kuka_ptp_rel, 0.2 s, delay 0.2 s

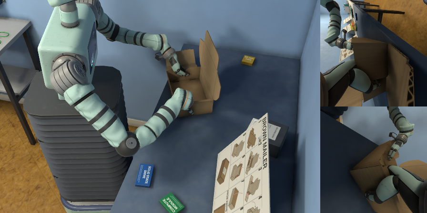R joints 40 33 -42 96 81 -68 -40, 490 -52 24, 39 5 -92, -12 99 0, 25, tips 12 23 104, 18 60 105, 3 60 105. L joints 12 38 -21 114 60 -52 -58, 479 180 36, 74 5 -68, -6 100 1, 0, tips 12 -32 103, 14 -42 104, 4 -42 104. Torso joints 259. Base. Camera 412 -1186 1173, -4 71 -70, 100 1 -4

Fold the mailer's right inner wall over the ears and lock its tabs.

R: PTP_REL {A1 -0.83, A2 -0.32, A3 -0.06, A4 -0.47, A5 -1.22, A6 1.40, A7 -1.60}
R: GRIP(9.0)
L: PTP_REL {A1 0.10, A2 -0.01, A3 -0.02, A4 -0.12, A5 0.06, A6 0.00, A7 -0.03}
L: GRIP(0.3)
